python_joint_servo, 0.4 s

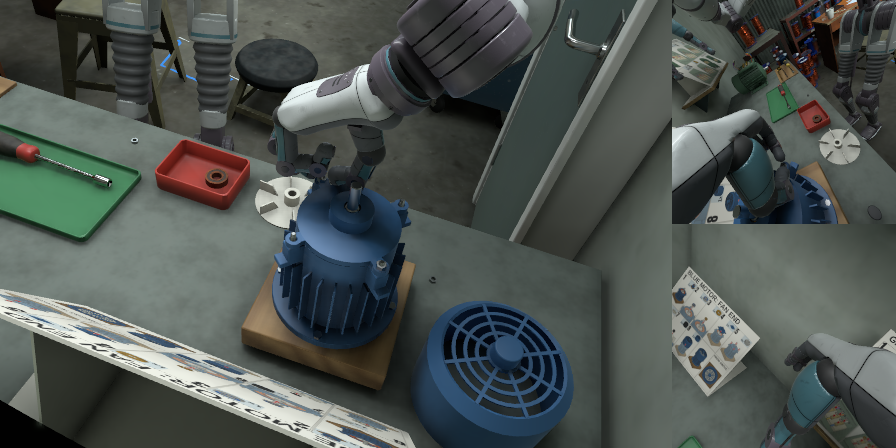R joints 84 37 -61 116 47 -97 64, 683 -71 364, 0 0 -100, 100 0 0, 119, tips 21 -14 152, 30 130 154, 6 130 155. L joints 55 51 -35 90 95 -95 -75, 632 348 179, 0 6 -100, 20 98 6, 2, tips 24 -42 133, 27 -74 135, 9 -54 88. Torso joints 539. Base. Camera 1102 328 621, -68 6 -73, -4 99 12
right.servo_j([1.463, 0.651, -1.073, 2.017, 0.817, -1.692, 1.117])
right.gripper.move(0.119)
right.move_thumb(0.021, -0.014, 0.152)
right.move_index(0.030, 0.130, 0.154)
right.move_middle(0.006, 0.130, 0.155)
left.servo_j([0.959, 0.897, -0.611, 1.567, 1.653, -1.661, -1.313])
left.gripper.move(0.002)
left.move_thumb(0.024, -0.042, 0.133)
left.move_index(0.027, -0.074, 0.135)
left.move_middle(0.009, -0.054, 0.088)
torso.move(0.539)
base.move(0.000, 0.000, 0.000)

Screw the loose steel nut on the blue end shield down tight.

right.servo_j([1.462, 0.651, -1.073, 2.015, 0.817, -1.690, 1.115])
left.servo_j([0.719, 1.041, -0.463, 1.812, 1.464, -1.192, -0.555])
left.move_thumb(0.024, -0.043, 0.133)
left.move_index(0.026, -0.074, 0.135)
left.move_middle(0.009, -0.054, 0.093)
